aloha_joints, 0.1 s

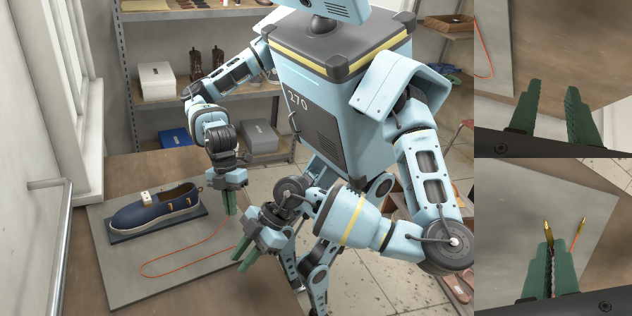R joints 83 13 -81 102 61 -77 56, 398 79 82, 2 35 -94, -49 82 30, 5. L joints 50 58 -45 130 30 -78 60, 471 273 111, 58 -2 -82, -1 100 -4, 26. Torso joints 435. Base. Camera 748 771 784, -39 -73 -56, -89 45 2
[0.881, 1.004, -0.791, 2.261, 0.530, -1.354, 1.041, 0.24, 1.443, 0.224, -1.417, 1.783, 1.072, -1.337, 0.971, 0.05, 0.435, 0.000, 0.000, 0.000]

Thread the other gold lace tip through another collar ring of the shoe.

[0.906, 0.961, -0.808, 2.257, 0.564, -1.418, 1.039, 0.24, 1.433, 0.361, -1.423, 1.951, 1.014, -1.183, 0.733, 0.00, 0.434, 0.000, 0.000, 0.000]
